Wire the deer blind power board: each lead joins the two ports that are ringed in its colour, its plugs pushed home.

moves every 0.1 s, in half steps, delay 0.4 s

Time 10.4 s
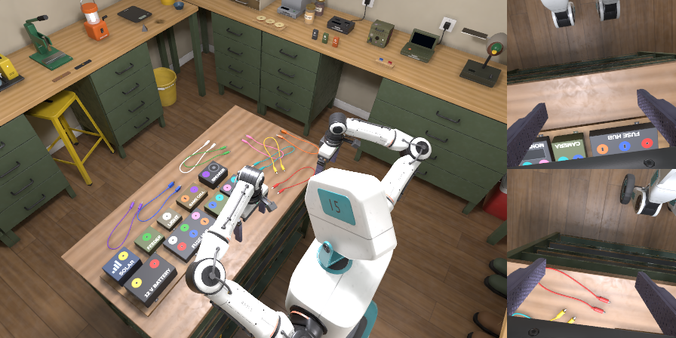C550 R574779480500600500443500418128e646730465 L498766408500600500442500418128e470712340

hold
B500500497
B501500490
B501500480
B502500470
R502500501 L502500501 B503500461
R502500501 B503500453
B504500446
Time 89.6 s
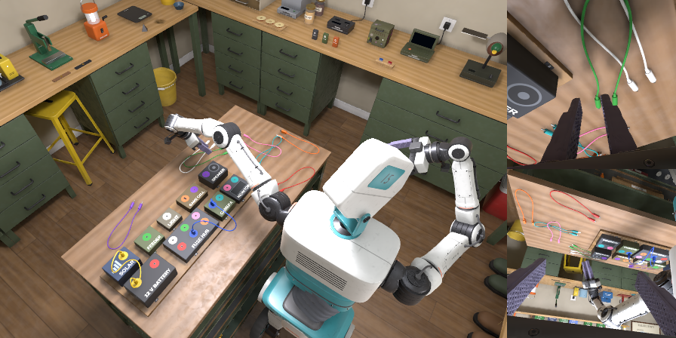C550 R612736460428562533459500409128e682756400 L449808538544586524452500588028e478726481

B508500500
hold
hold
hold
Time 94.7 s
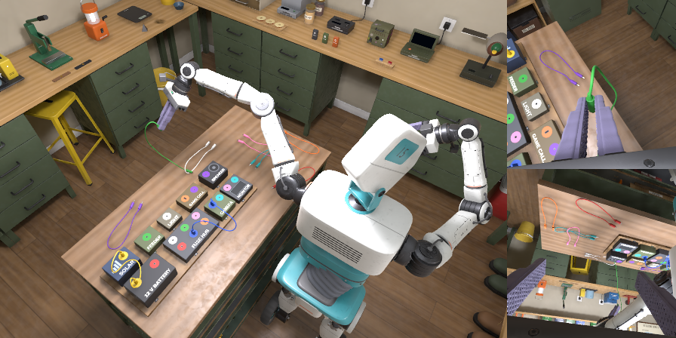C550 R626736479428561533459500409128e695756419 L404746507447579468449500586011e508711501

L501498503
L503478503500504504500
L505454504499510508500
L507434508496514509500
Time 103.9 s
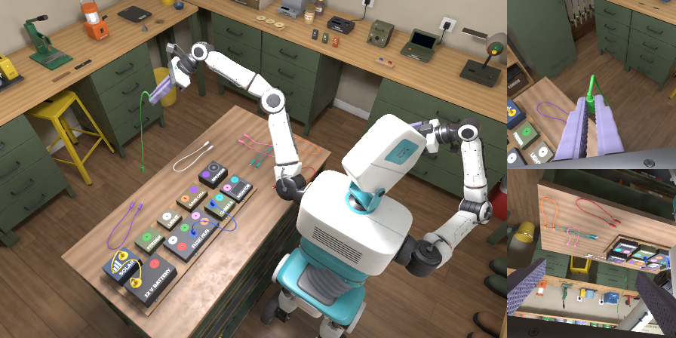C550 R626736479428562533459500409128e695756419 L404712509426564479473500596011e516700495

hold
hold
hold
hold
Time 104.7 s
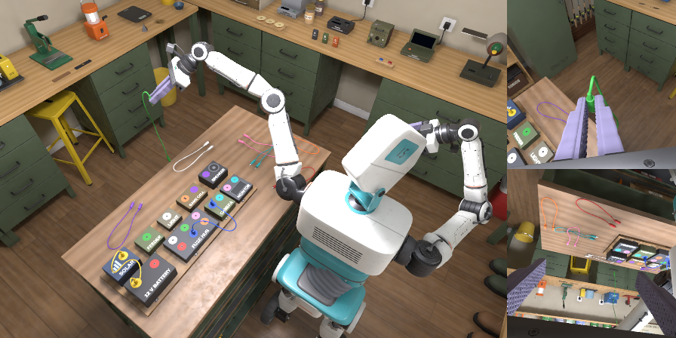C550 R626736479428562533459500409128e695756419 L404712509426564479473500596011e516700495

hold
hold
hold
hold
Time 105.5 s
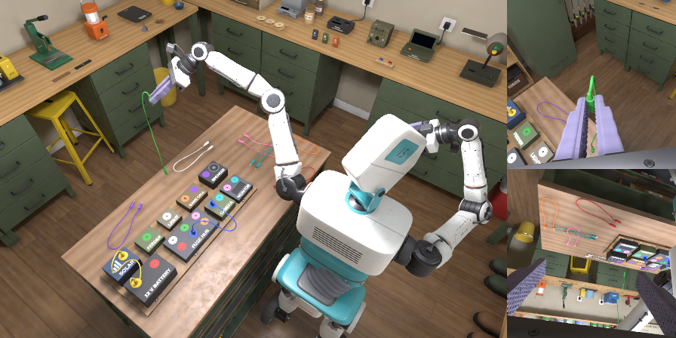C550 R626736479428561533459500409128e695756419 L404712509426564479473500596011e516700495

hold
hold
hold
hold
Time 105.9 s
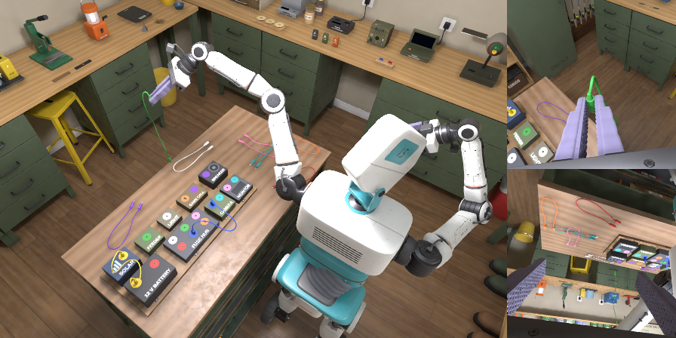C550 R626736479428562533459500409128e695756419 L404712509426564479473500596011e516700495

hold
hold
hold
hold
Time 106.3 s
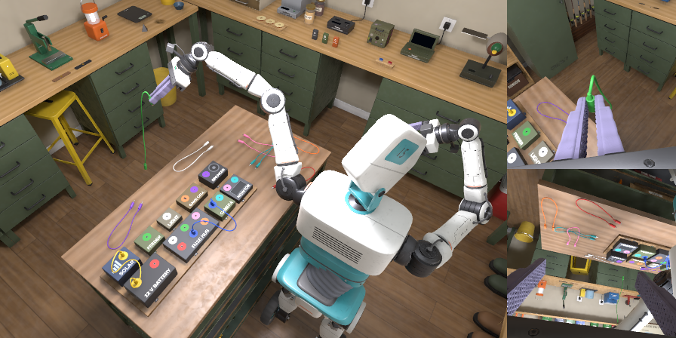C550 R626736479428562533459500409128e695756419 L404712509426564479473500596011e516700495

hold
L528504502
L555512499498498499500
L568528487498492499500
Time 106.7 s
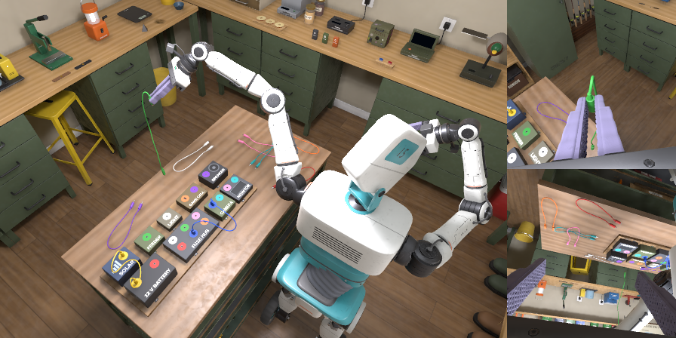C550 R626736479428561533459500409128e695756419 L404712509426564479473500596011e516700495

L559552472500486500500
L525574454500484500500
L491588441498484499500
L472592435498484499500
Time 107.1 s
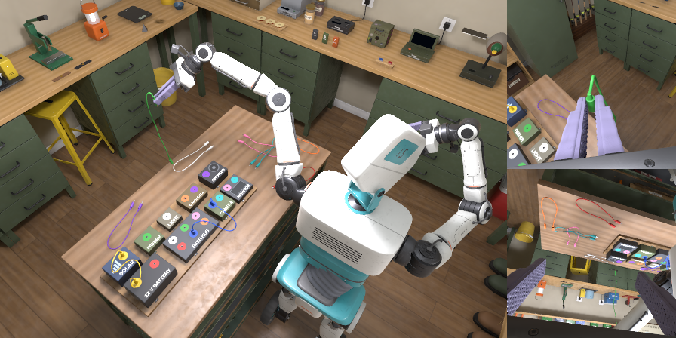C550 R626736479428562533459500409128e695756419 L410713509426564479472500596011e524700497

L468590435499484502500
L467588437499484502500e475524517
L464588438499486502500
L462588434499486502500
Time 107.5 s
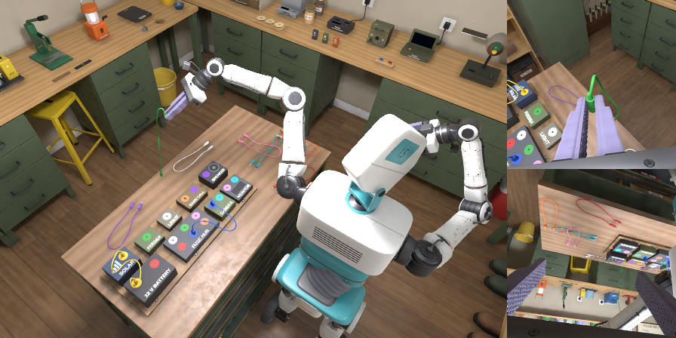C550 R626736479428562533459500409128e695756419 L417728500429564471462500593011e535705502

L462584433499486502500
L464580429499488502500
L465578427498488504500
L466572419498488504500
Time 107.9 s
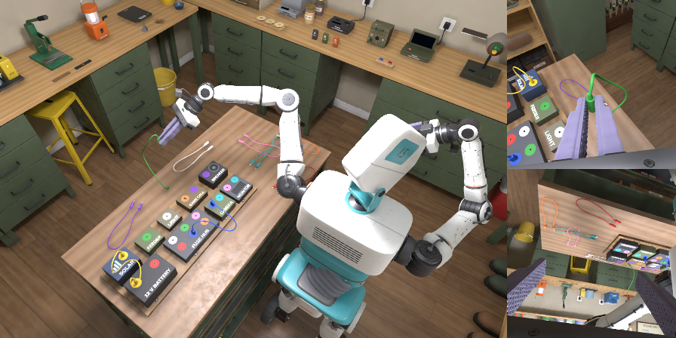C550 R626736479428561533459500409128e695756419 L409748485432563462451500587011e530711507

L469566413499488502500
L472552406499488502500
L478540398497490503500
L483536396497490503500
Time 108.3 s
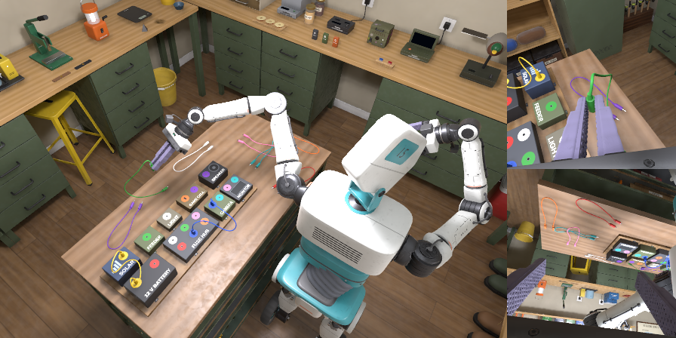C550 R626736479428561533459500409128e695756419 L401767469435561454442500582011e519718509

L486540399498490504500
L489552414498490504500
L492560435497492503500
L496556456497494501500
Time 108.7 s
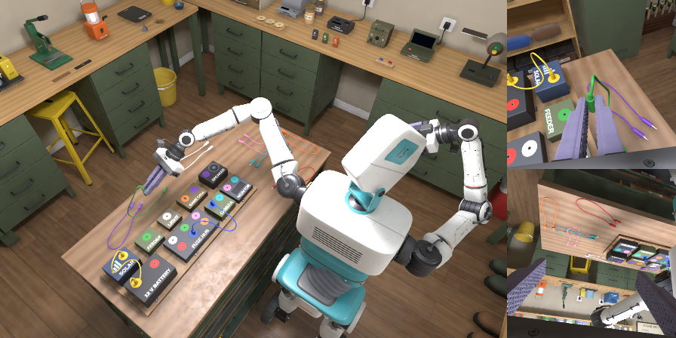C550 R626736479428561533459500409128e695756419 L394779448439559448435500576011e505722506

L497544472497494501500
L499526488
L499508497
hold
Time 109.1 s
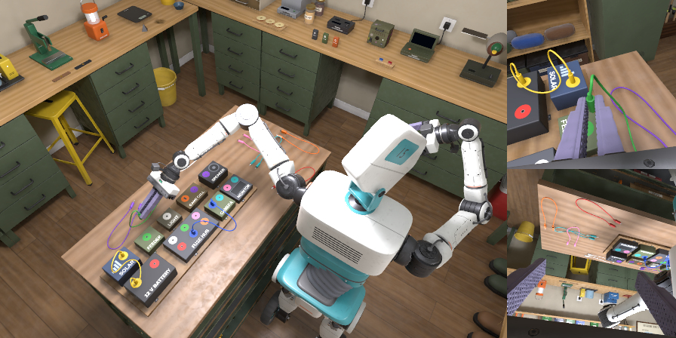C550 R626736479428561533459500409128e695756419 L392791429441557443430500571011e493726502

hold
L506520496
L510540492
L510546492
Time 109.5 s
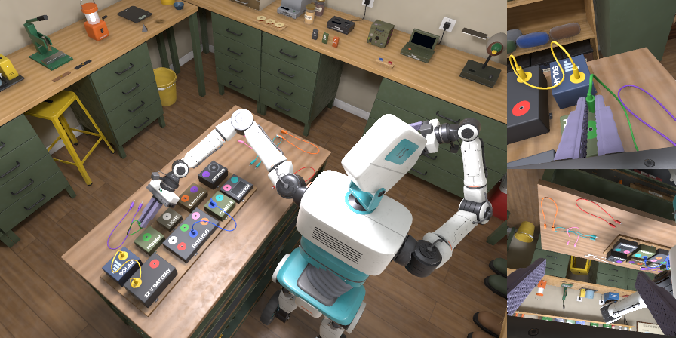C550 R626736479428562533459500409128e695756419 L392797425443556440428500569011e490731501

L507542494502500501500
L504534495
L501526498
L500520500
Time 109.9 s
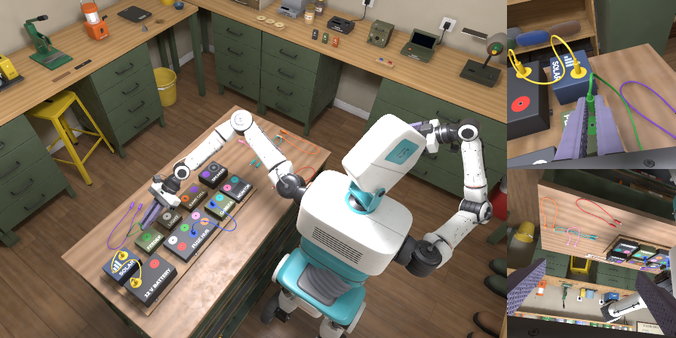C550 R626736479428561533459500409128e695756419 L393801424443556440428500569011e489733501

L502518501
L500514500
L500518500
L502522501
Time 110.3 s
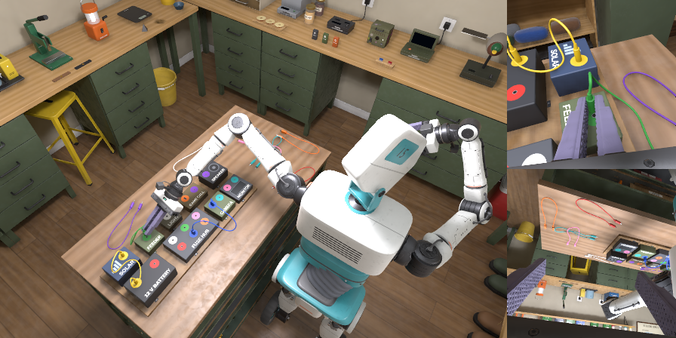C550 R626736479428561533459500409128e695756419 L394809423442556441428500569011e487736501

L501526503
L501532503
L501536503
L501538503
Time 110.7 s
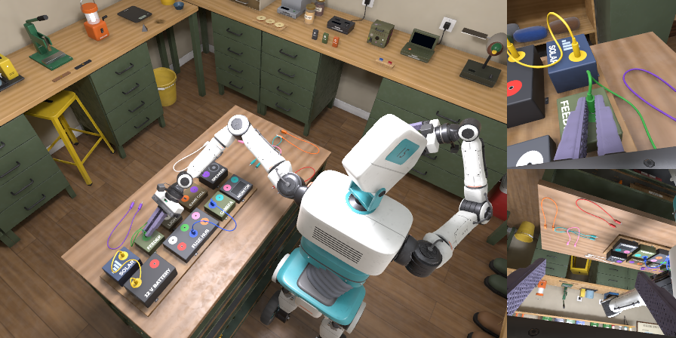C550 R626736479428561533459500409128e695756419 L394811423442556441428499570011e487739501

L503540503
L503542503
hold
hold
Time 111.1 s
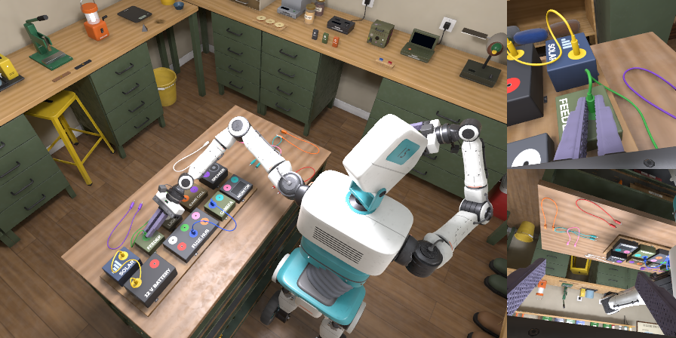C550 R626736479428561533459500409128e695756419 L394813423441554440428499570011e487742502

L503520503504500495500
L502502501503500499517
L500498500503500499500
L500496500
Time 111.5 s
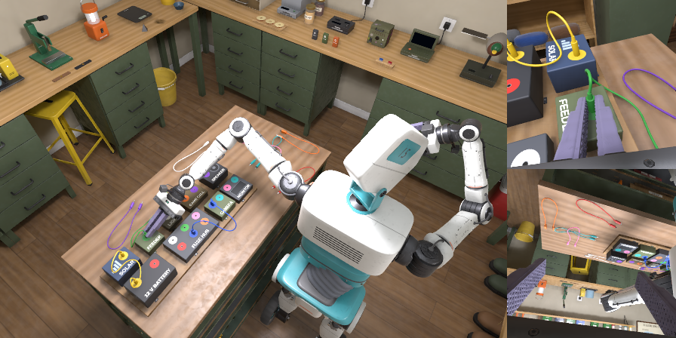C550 R627737479428561533459500409128e695756419 L394813423440552439429499570011e488744503

L500496500500500500500
hold
hold
L503498503
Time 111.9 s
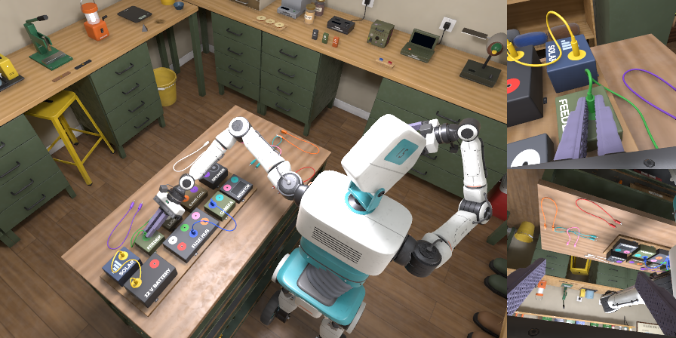C550 R625736479428562533459500409128e695756419 L394813423440553440429499570011e488742503

L513484515
L525466527499500497500
L537438539500496496500
L541414545503490497500
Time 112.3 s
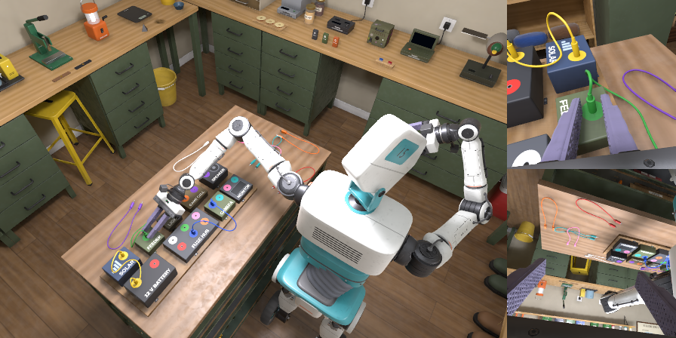C550 R626736479428562533459500409128e695756419 L394813423440552440429499570028e488742503

L535398540507486494500e557448515
L527392532510480492500e537450501
L521398536514478489500
L521412551514480489500
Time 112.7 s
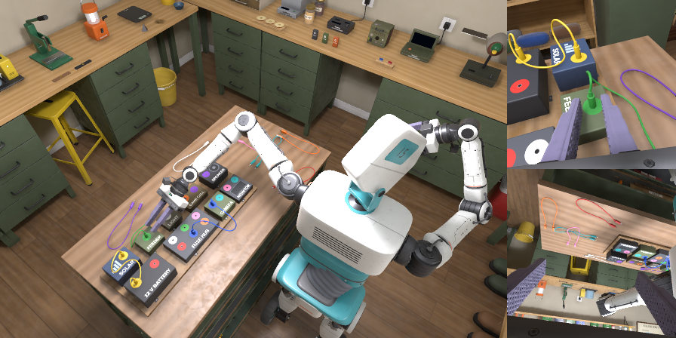C550 R626736479428562533459500409128e695756419 L399805429441553439428500569028e496737507

L529446577517482488500
L537482598519482487500
L537508607521482488500
L537524607524484487500
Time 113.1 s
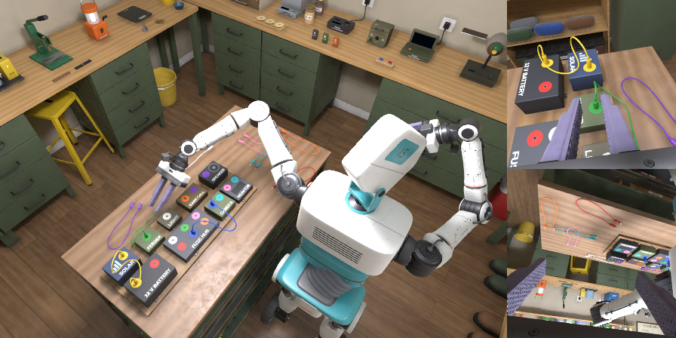C550 R626736479428562533459500409128e695756419 L405782438453562437419499559028e505726509

L538534605526486486500e501486494
L539538603529486485500
L540540601533486486500
L537544602534486487500
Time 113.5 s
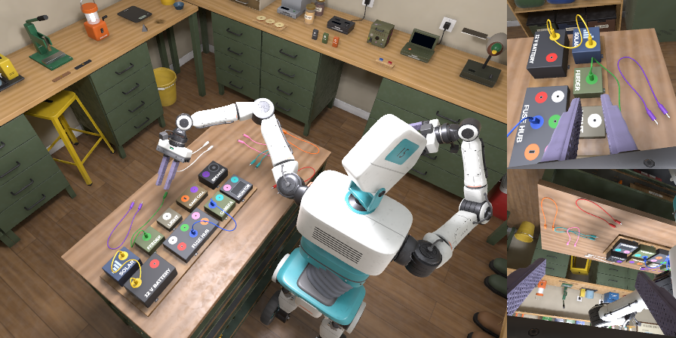C550 R626736479428561533459500409128e695756419 L413775458467574441412499548028e509724509

L536544600537488486500
L535544597537490486500
L535542597539490487500
L535542597543492487500e494476484
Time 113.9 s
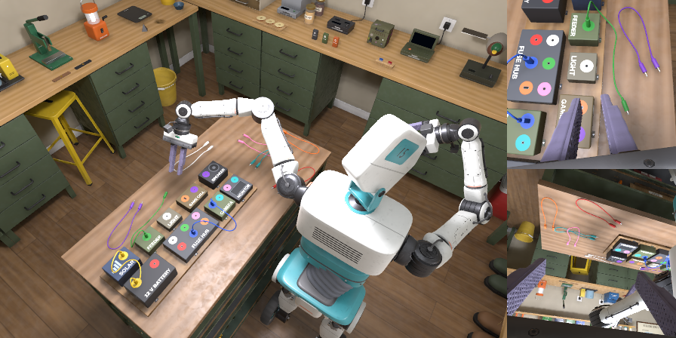C550 R626736479428561533459500409128e695756419 L421783481481588456407499538028e509722508

L534542594545492488500e493472481
L534540594545492488500e493476481
L534538594545494488500e491478481
L533536592546494490500
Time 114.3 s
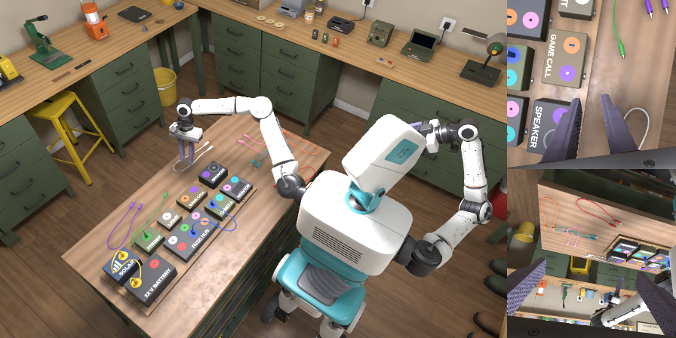C550 R626736479428561533459500409128e695756419 L429792503494598481404500529028e508719506

L530532584544494491500
L526528573539496491500
L522522558534498493500
L516514542525498494500
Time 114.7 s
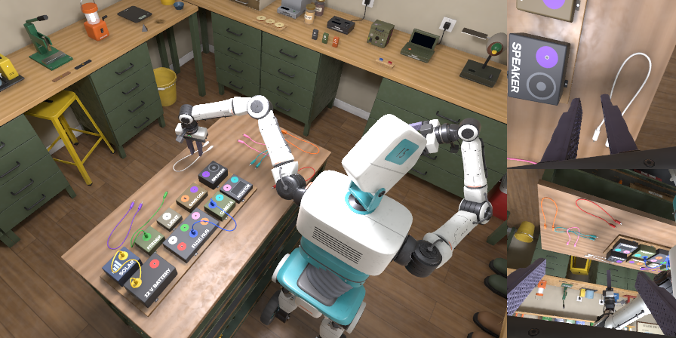C550 R626736479428561533459500409128e695756419 L437801524504599515403500524028e506714502

L508506521512498497500
L502502505504500500500
hold
hold
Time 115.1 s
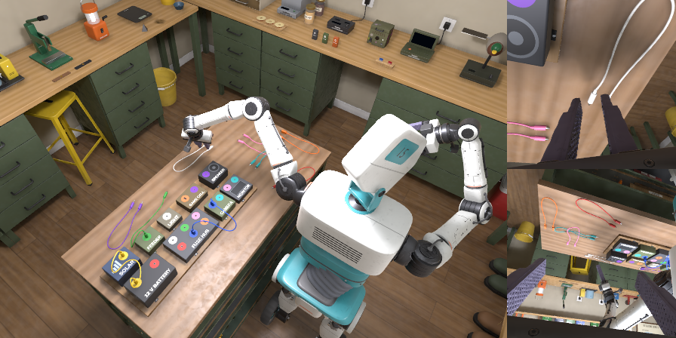C550 R626736479428562533459500409128e695756419 L443807541509589544402499520028e502711498

hold
L500500500
B497500500
B489500500
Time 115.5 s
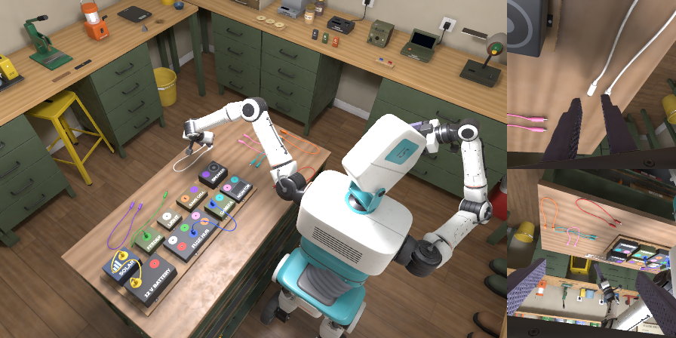C550 R626736479428561533459500409128e695756419 L444808544510586550402500520028e500711497

B477500500
B465500500
B456500499
B448500499
B442500500
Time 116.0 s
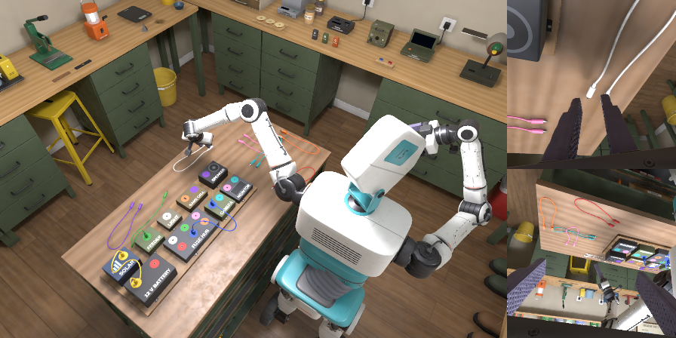C550 R624737477428561533459500409128e694756417 L442808542509587549402499520028e499711496

B438500500
B437500499
B438500499
B441500500
